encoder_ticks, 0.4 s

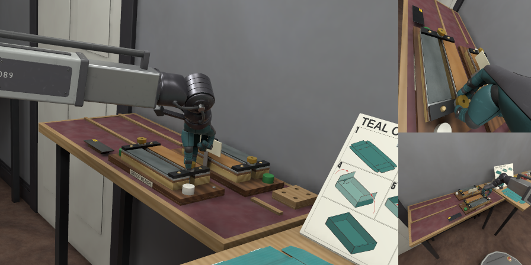R joints 3 84 131 35 -70 -72, 695 70 81, -1 -1 -100, 48 88 -1, 18, tips 15 30 122, 24 61 122, 7 65 122, -8 29 64, -17 31 56. Torso joints 665. Base. Camera 200 -1090 527, 39 88 -28, 92 -38 9
2085,3004,131,2445,1246,1225,18,15,30,122,24,61,122,7,65,122,-8,29,64,-17,31,56,665,0,0,2048

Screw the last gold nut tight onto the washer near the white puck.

2005,2996,66,2105,1513,1949,3,16,47,116,22,53,121,6,57,120,-8,29,62,-16,31,57,664,0,0,2048
